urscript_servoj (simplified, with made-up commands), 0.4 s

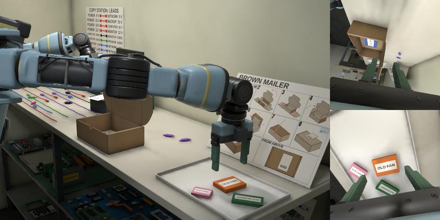R joints 105 54 -100 48 -82 80 -89, 558 -562 78, -1 1 -100, 99 -14 -1, 92. L joints 92 45 -66 83 114 -74 -58, 558 178 198, 2 -71 -71, 100 1 1, 37. Torso joints 468. Base. Camera -192 -1213 495, 60 76 -26, 79 -62 1
right: servoj([1.8391, 0.9338, -1.7517, 0.8333, -1.4319, 1.3898, -1.5448])
right: rq_move(43)
left: servoj([1.5999, 0.7936, -1.1434, 1.4513, 1.9824, -1.2943, -1.0039])
left: rq_move(169)
set_torso([0.468])
set_base([0.000, 0.000, 0.0000])

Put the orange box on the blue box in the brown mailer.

right: servoj([1.7287, 0.8836, -1.7383, 0.7571, -1.4153, 1.2955, -1.5816])
left: servoj([1.5996, 0.7957, -1.1430, 1.4554, 1.9825, -1.2933, -1.0021])
set_base([0.000, 0.000, 0.0003])
